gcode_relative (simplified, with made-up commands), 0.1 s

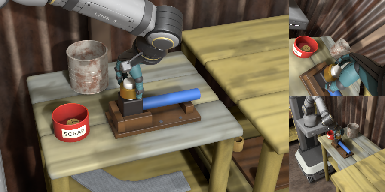R 472 61 100, 0 -1 -100, -18 98 -1, 56, tips 12 5 104, 20 73 105, 6 73 106. Base. Camera 214 -709 666, 29 76 -59, 94 -35 1

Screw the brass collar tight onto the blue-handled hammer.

G91 G1 X0.7 Y0.2 Z-0.4 A0.0 B0.0 C11.0 S55.1
